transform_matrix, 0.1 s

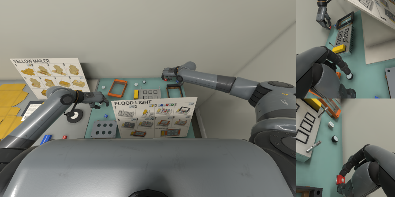R 622 -141 72, 26 -2 -97, 40 91 9, 5, tips 16 31 124, 25 60 125, 6 45 65, -13 42 58. L 364 281 131, 0 0 -100, -49 87 0, 18, tips 17 -22 124, 26 -71 125, 6 -44 75, -13 -40 67. Base. Head 0 62. Camera 115 0 688, 47 0 -88, 0 -100 0
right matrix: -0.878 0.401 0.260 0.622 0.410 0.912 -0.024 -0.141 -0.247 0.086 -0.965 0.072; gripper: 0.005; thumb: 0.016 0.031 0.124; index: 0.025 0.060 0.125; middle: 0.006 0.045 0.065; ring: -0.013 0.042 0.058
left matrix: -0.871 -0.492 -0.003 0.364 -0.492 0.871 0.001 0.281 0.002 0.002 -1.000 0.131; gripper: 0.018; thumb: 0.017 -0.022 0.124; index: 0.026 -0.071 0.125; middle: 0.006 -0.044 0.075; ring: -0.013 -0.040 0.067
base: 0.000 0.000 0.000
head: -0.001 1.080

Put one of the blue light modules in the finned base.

right matrix: -0.796 0.559 0.232 0.610 0.561 0.825 -0.064 -0.122 -0.227 0.079 -0.971 0.079; gripper: 0.000; thumb: 0.018 0.042 0.121; index: 0.024 0.049 0.121; middle: 0.006 0.044 0.064; ring: -0.013 0.043 0.057
left matrix: -0.871 -0.492 -0.003 0.364 -0.492 0.871 0.002 0.281 0.002 0.003 -1.000 0.131
head: -0.002 1.079
